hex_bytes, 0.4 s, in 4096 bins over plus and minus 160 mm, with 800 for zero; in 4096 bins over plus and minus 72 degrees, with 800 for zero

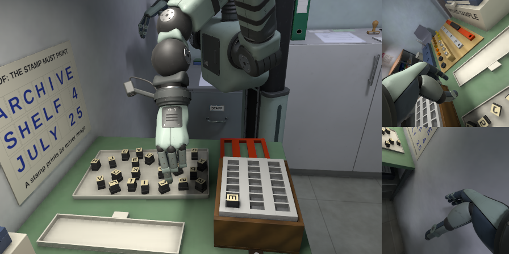R -136 175 1070, 0 100 0, -93 0 -36, 81, tips 13 -10 103, 18 89 104, 3 90 105, -11 90 102. L -54 307 417, -1 100 5, -3 -5 100, 20, tips 13 -17 104, 12 -62 106, 5 -36 62, -9 -34 55. Base. Camera 425, -2 47 88, 100 5 0

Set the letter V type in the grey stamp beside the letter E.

8008008008008008000008008008008008008008008008008008008009AC8E58158107D1B6FBFC800800800800800800800800800800800800800800800
